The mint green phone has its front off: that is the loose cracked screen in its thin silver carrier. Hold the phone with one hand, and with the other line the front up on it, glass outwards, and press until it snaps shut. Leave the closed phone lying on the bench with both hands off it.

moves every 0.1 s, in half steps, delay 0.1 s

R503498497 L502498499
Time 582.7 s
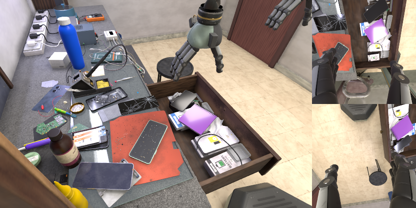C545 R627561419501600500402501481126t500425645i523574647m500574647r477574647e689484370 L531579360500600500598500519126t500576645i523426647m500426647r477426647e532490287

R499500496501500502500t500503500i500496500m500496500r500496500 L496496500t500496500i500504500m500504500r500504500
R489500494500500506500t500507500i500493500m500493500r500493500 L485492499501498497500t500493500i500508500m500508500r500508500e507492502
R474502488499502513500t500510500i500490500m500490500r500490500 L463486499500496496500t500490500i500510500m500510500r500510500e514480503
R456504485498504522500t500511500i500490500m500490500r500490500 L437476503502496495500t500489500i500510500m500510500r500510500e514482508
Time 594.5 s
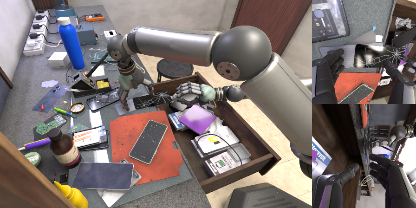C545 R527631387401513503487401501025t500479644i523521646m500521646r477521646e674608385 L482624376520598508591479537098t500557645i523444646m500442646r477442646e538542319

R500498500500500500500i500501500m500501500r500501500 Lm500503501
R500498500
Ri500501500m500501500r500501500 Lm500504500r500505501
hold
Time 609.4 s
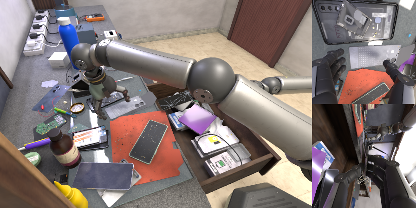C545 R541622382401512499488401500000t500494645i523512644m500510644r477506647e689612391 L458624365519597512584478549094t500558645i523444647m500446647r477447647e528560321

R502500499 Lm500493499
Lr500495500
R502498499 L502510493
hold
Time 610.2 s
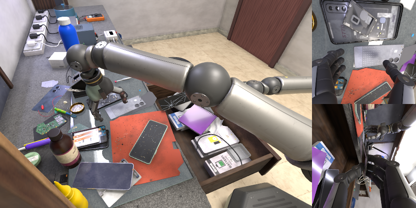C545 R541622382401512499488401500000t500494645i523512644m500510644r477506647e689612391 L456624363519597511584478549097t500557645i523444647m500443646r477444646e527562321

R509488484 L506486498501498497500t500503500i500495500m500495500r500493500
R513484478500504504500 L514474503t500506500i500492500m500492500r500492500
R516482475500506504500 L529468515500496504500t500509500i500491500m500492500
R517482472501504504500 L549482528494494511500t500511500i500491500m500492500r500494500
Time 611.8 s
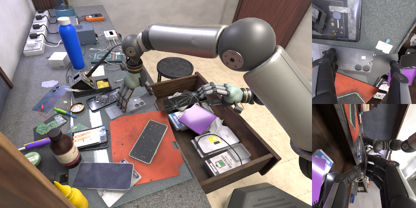C545 R545617373401508506492400501000t500494645i523512644m500510644r477506647e691615392 L479628380498600500580501560126t500576645i523425646m500425646r477425646e543541325

L501510497m500501501r500501501
hold
Li500502500m500502501
Lt500499500i500503501r500503501
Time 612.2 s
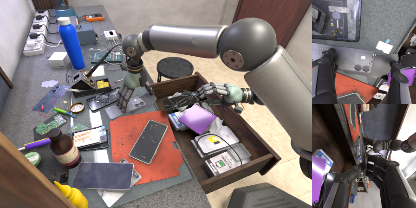C545 R545617373401508506492400501000t500494645i523512644m500510644r477506647e691615392 L479628380498600500580502560126t500576645i523424646m500425646r477425646e543541325

Lt500496500i500506501m500505501r500506501
L504510499t500492500i500509501m500509501r500509501
L506508500t500489501i500512501m500512501r500512501
L506508500t500487501i500513501m500513501r500514501
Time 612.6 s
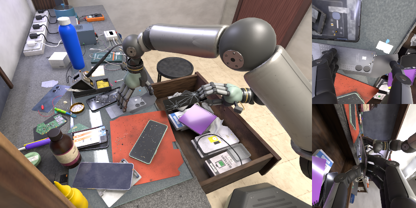C545 R545617373401508506492400501000t500494645i523512644m500510644r477506647e691615392 L480628380498600499580502560126t500574644i523429646m500428646r477428646e543541326

L506510500t500487501i500513501m500513501r500514501
L508512499i500513500m500513500r500514500
L508512499t500490500i500506500m500511500r500507500
Ri500488494 L508512499t500491500i500506500m500506500r500507500
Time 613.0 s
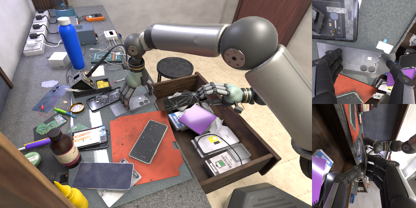C545 R545617373401508506492400501000t500494645i523512644m500510644r477506647e691615392 L481627381498600499580502560107t500565644i523441646m500440646r477440646e543540326

L509514501t500491501i500505501m500505501r500506501
L507512502t500500501i500504501m500504501
L506512500t500491502i500509501m500510501r500510501
L507514502t500481502i500514501m500515501r500515501
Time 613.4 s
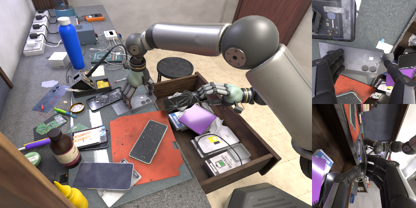C545 R545617373401508506492400501000t500494645i523512644m500510644r477506647e691615392 L482627381498600499580502560099t500560645i523444646m500444646r477444646e544540326

L509514501t500474501i500517500m500517501r500517501
L508514499t500477500i500512500m500512501r500512501
L506516498499500498500t500487499i500503500m500504500r500504501
L506518498t500498499i500494500m500497500r500497500
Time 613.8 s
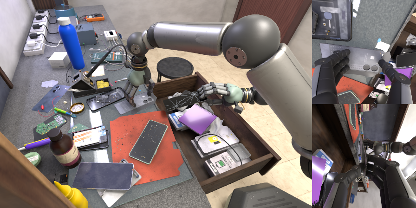C545 R546617373401508506492400501000t500494645i523512644m500510644r477506647e691615392 L483627383498600500580501560070t500544646i523459647m500456647r477456646e544540326

L506518498t500507499i500499500m500502500r500502500
Lt500509499i500491500m500494500r500493500
Lt500510500i500491500m500494500
Lt500508500
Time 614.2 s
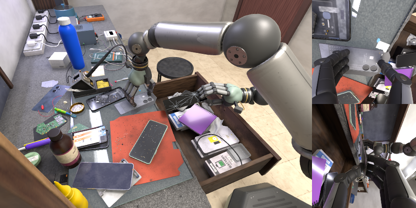C545 R545617373401508506492400501000t500494645i523512644m500510644r477506647e691615392 L484627383498600499580502559074t500546645i523456646m500454646r477454646e545540327

Lt500506500m500495500
Lt500502500i500499500m500501500r500501501
L500514496t500505500i500496501m500498501r500498501
Lt500506500i500495500r500497501
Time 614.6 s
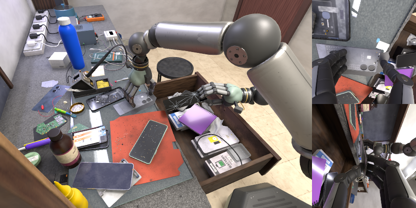C545 R545617373401508506492400501000t500494645i523512644m500510644r477506647e691615392 L484627383497600499580503560084t500551645i523451646m500449646r477449646e545540327

Lt500506500i500494500m500497501
Lt500505500i500495500r500498501
Li500498500
Lt500504499m500499500r500498501
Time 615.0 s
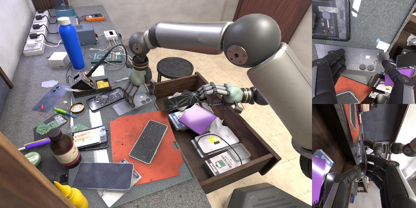C545 R545617373401508506492400501000t500494645i523512644m500510644r477506647e691615392 L484627383497600499580503560091t500555645i523445647m500446647r477447646e545540327

L497512493500500500500t500506499i500498500m500496500r500495501
L494510489497500503500t500506499r500494501e495510504
Re501492502 L491508488495500508500t500505499m500496500r500495500e495512508
L487504488495500508500m500499500r500497500e495512510
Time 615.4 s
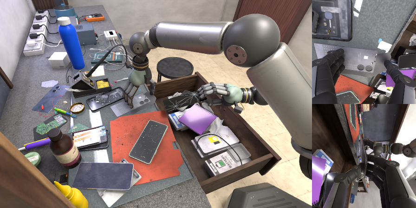C545 R545617373401509506492400501000t500494645i523512644m500510644r477506647e691615392 L483628382495600496580506560101t500561644i523444647m500443647r477442647e545540328

L479502484496500506500t500499501m500501500r500499500e493514509
L471500479498500505500t500496502e489514506
L464502473t500493502r500502500
L458504469t500488503r500503500
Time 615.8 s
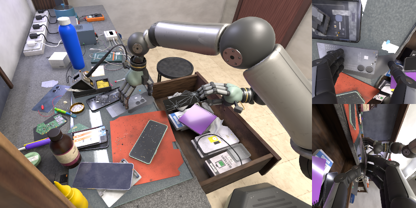C545 R546617373401508506492400501000t500494645i523512644m500510644r477506647e691613392 L478627380491599494580511559109t500570642i523443647m500443647r477440647e544541328

L459508471t500486503
L463508476t500486503
L468510478495500504500t500486503
L471510479t500487502
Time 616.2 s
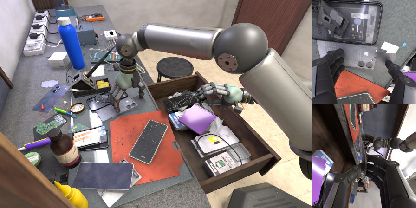C545 R545617373401508506492400501000t500494645i523512644m500510644r477506647e691613392 L470626375492600495580509559101t500562644i523443647m500443647r477443647e542544328

L478510483
L485512489t500490502
Rt500514493m500494497r500483492 L493512492
Lt500494501
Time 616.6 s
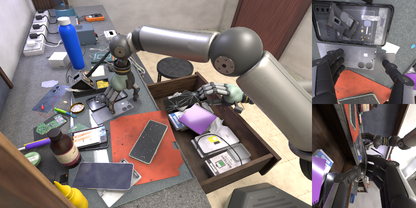C545 R546617373401508506492400501000t500494645i523512644m500510644r477506647e691613392 L466626372492600495580509559094t500555645i523443647m500443647r477443647e540546328

Lt500496501
hold
L498510494t500499500i500502500m500502500r500501500
L500500494t500499500i500501500m500501500
L500486494496498506500t500499500i500502500m500501500
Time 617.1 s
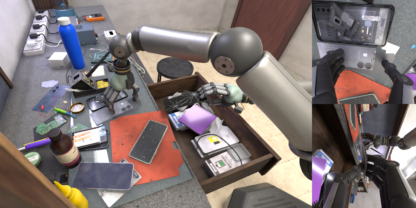C545 R545617373401508506492400501000t500494645i523511644m500510643r477506647e691614392 L466626372492600495580509559093t500554646i523443647m500443647r477443647e540546328

L503468492498494505500m500501500
L508458486499486503500t500503500r500501500
L512470476501476502500
L516486470501468502500
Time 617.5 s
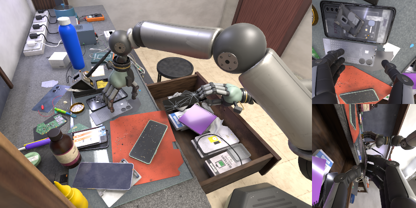C545 R545617373401509506492400501000t500494645i523511644m500510643r477506647e691614392 L466621371491599493577512563092t500554646i523445647m500444647r477444647e542543328

L518494468502466499500r500501500
L516494468502466499500
L516492468503466501500
L517494466503464501500e487496473
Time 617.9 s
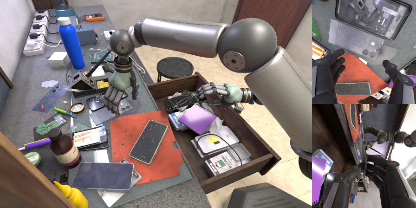C545 R545617373401509506492400501000t500494645i523511644m500510643r477506647e691613392 L469619364492599492559511580094t500557646i523445647m500445647r477445647e542540322

L517494466502464499500
L516494468502464499500
L518494468502464499500
L518492468503466501500
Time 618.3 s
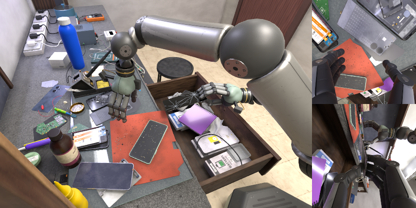C545 R545617373401509506492400501000t500494645i523511644m500510643r477506647e691614392 L473618357494600492535509593094t500557646i523445647m500445647r477445647e540538314

L517494466503466501500
L515494466502466499500
L515494466502464499500
L518494468502464499500
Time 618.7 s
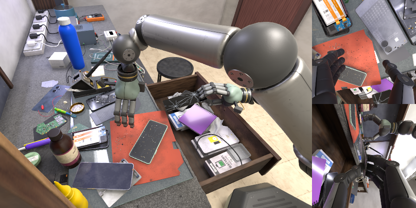C545 R545617373401508506492400501000t500494645i523511644m500510643r477506647e691614392 L476618350496600493509507599094t500557646i523445647m500445647r477445647e539536305

L518492468502464499500
L517494466502464499500
L515494466501466502500e501494470
L516494468503466501500e509488473
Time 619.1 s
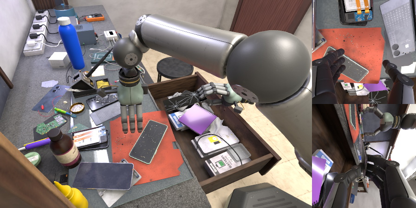C545 R545617373401509506492400501000t500494645i523511644m500510643r477506647e691614392 L479617344498600494482505598094t500557646i523445647m500445647r477445647e537536296

L518492468502464499500e508490471
L517492466502464499500e503496469
L517494466502464499500e500500466
L517494466502466499500e504498466
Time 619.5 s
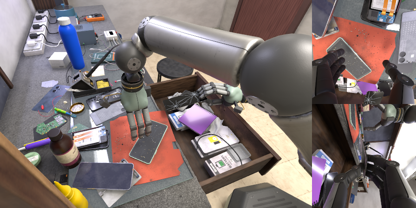C545 R545617373401508506492400501000t500494645i523511644m500510643r477506647e691614392 L482616337499600495457504590094t500557646i523445647m500445647r477445647e539533288

L516494468503466501500e508494469
L518494468503464501500e506496466
L517494466502466499500
L515494466502466499500e508498469
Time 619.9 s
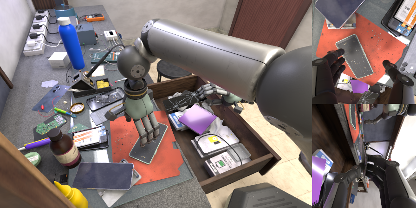C545 R545617373401508506492400501000t500494645i523511644m500510643r477506647e691614392 L486615330499600497434502575094t500557646i523445647m500445647r477445647e541533279

L515494466502464499500e513494472
L518492468503464501500e512498470
L518492468503466501500e506504466
L515494471502470499500
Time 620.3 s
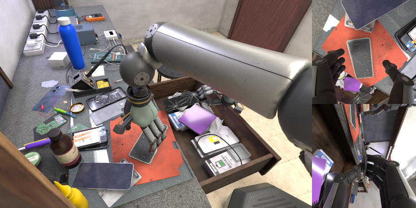C545 R545617373401509506492400501000t500494645i523511644m500510643r477506647e691614392 L489614323500600499417501555094t500557646i523445647m500445647r477445647e543532271

L510496477502476499500
L509498484500484500500e507496491
hold
L503496497500498500500
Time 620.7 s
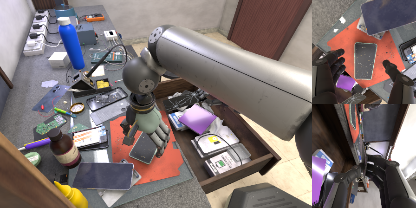C545 R545617373401509506491400501000t500494645i523511644m500510643r477506647e691614392 L491613318500600500408500539094t500557646i523445647m500445647r477445647e545533265

hold
hold
hold
hold
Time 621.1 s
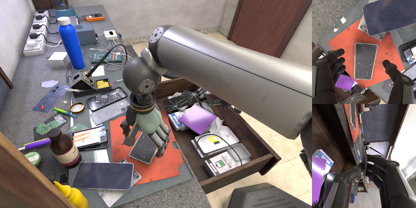C545 R545617373401509506492400501000t500494645i523511644m500510643r477506647e691614392 L491613318500600500408500538094t500557646i523445647m500445647r477445647e545532265

hold
L502496499
hold
L502498499
L502498499
hold
L502506499
Rt500515493i500488494m500495498r500483491 L501518502
L500536504500502500500
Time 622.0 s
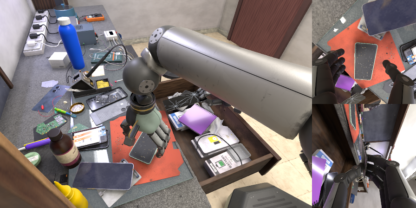C545 R545617373401508506492400501000t500494645i523511644m500510643r477506647e691614392 L491614319500600500408500538094t500557646i523445647m500445647r477445647e545532265

L498548505
L500548504500502500500
L501538502
L503526501
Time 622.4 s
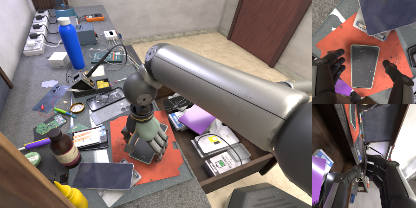C545 R545617373401509506491400501000t500494645i523511644m500510643r477506647e691614392 L490624320501600499408501540094t500557646i523445647m500445647r477445647e541537265

L502518499
L502512499
Lt500500499
hold
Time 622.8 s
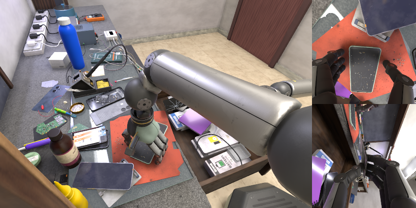C545 R546617373401508506492400501000t500494645i523511644m500510643r477506647e691613392 L490627320500600500408501540095t500557645i523445646m500445647r477445647e539539265

hold
hold
Lm500501500r500501500
hold
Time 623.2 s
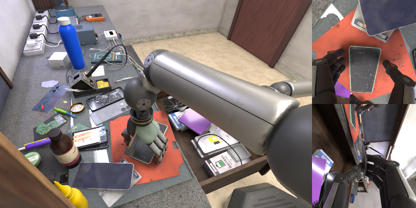C545 R545617373401508506492400501000t500494645i523511644m500510643r477506647e691614392 L490627320501600499408501540095t500557644i523445646m500444646r477444647e539539265

L501506497t500496500i500504500m500504500r500503500
L501500497t500495500i500506500m500506500r500506500
L502498499
L504498499i500506500m500506500r500506500
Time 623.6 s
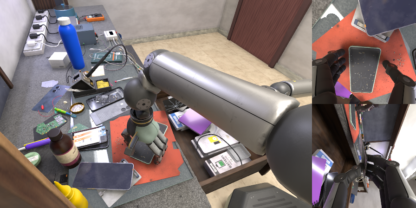C545 R545617373401509506491400501000t500494645i523511644m500510643r477506647e691614392 L490627320501600499408501540090t500555644i523447646m500447646r477447646e539539265

Li500506500m500506500r500506500
Lt500497500i500506500m500506500r500506500
Lt500497501i500506501m500506501r500506501
Lt500496501i500506501m500506501r500506501
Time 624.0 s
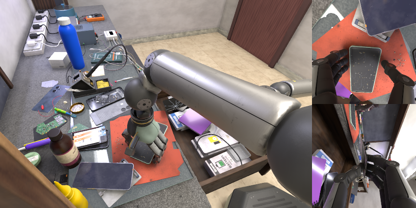C545 R545617373401509506492400501000t500494645i523511644m500510643r477506647e691614392 L490627320501600499408501540081t500552644i523453646m500453646r477453646e539539265

Lt500496500i500506500m500506500r500506500
Lt500496500i500505500m500505500r500505500
Lt500496500i500505500m500505500r500505500
Lt500501500i500505500m500505500r500505500
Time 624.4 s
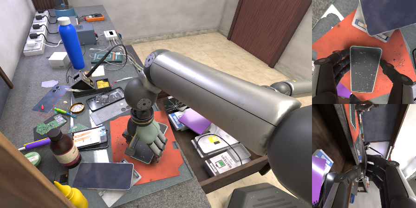C545 R545617373401509506492400501000t500494645i523511644m500510643r477506647e691614392 L490627320501600499408501540074t500549645i523457646m500457646r477457647e539539265

Lt500499500i500501500m500501500r500501500
Lt500497500
Lt500496500
Lt500495500i500501500m500501500r500501500
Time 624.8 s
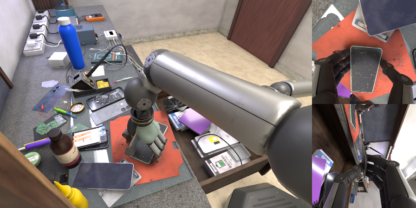C545 R545617373401509506492400501000t500494645i523511644m500510643r477506647e691614392 L490627320501600499408501540073t500549645i523458646m500458647r477458647e539539265

Lt500496500i500502500m500502500r500502500
hold
hold
R500498494503500501500 L500498504501508502500
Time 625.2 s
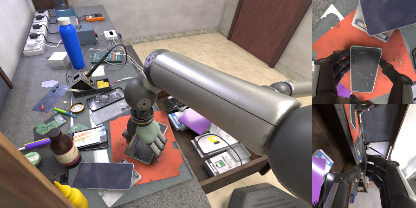C545 R545617373401509506492400501000t500494645i523511644m500510643r477506647e691614392 L490627320501600499408501540073t500548645i523458646m500458646r477458647e539539265

R498498490 L500498511501516502500
R497500486503502501500 L502498516501520502500
R497498486503502503500 L505498519501520502500
R496498484505502502500 L507498523500524500500
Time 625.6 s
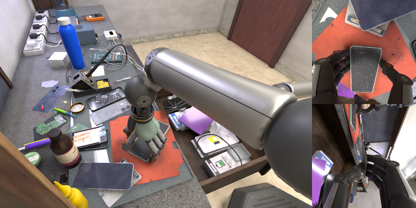C545 R544617371401508507492400499000t500494645i523511644m500510643r477506647e690614392 L490627323500600499413500550073t500548645i523458646m500458646r477458647e539538266

R495500482505502502500 L507498525500526500500
R495500482 L510498526501528502500
R495498482504502500500 L511498528501530502500
R495498482505502502500 L511498530500530500500
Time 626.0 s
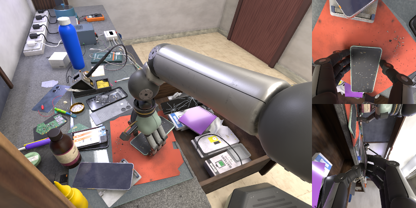C545 R543617368401506508493400496000t500494645i523511644m500510643r477506647e688615390 L491627329500600499425500566072t500548645i523458646m500458647r477458647e539537271

R494500483505502502500r500482490 L510498531502530499500
R494500483503502503500 L508498531502532499500
R495498481505502502500 L508498531501532502500
R495498482505502502500 L505498530501530502500
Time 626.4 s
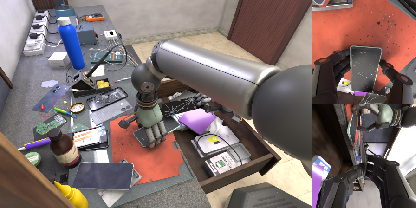C545 R541618364401505510495400493000t500494645i523511644m500510643r477505647e685616389 L493627335500600499443501582072t500548645i523458646m500458647r477458647e539535276

R495498482505502502500 L501498532500530500500
R495500482503502503500 L498498529500528500500
R495500482503502503500 L497498527503528501500
R496498484505502502500e485496495 L496498523503524501500
